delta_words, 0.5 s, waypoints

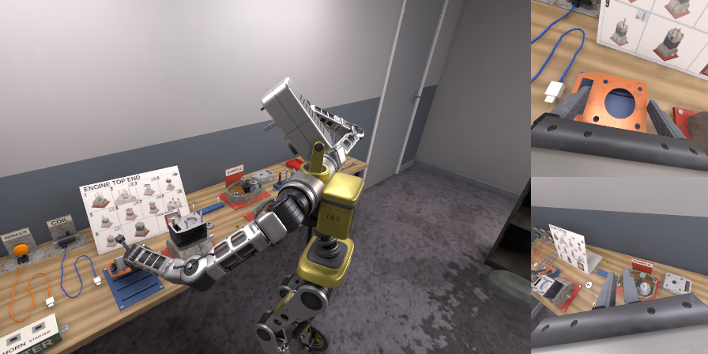R 25 445 1350, -79 57 23, 28 1 96, 14. L -511 845 837, -47 68 56, 76 0 65, 102. Base. Camera 893, 2 47 88, 100 -4 0

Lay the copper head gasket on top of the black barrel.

R right 0 L right 56 up 165 away 4 tipaway 0 close 4 B500500500
